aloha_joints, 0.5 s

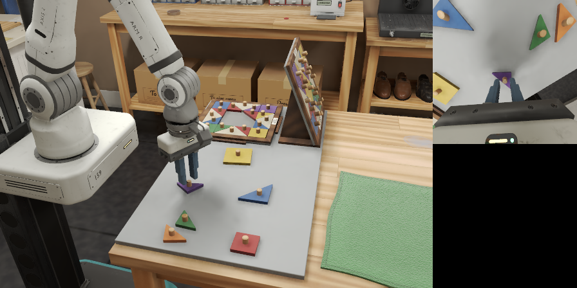R joints 7 18 134 0 28 25, 423 -45 948, 0 0 -100, -53 -85 0, 22. Torso joints 538. Base. Camera 752 -755 1504, -29 80 -52, 95 31 -5
[0.124, 0.307, 2.340, 0.005, 0.495, 0.428, 0.20, 0.538, 0.000, 0.000, 0.000]

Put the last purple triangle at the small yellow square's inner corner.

[0.124, 0.331, 2.345, 0.005, 0.466, 0.428, 0.20, 0.538, 0.000, 0.000, 0.000]
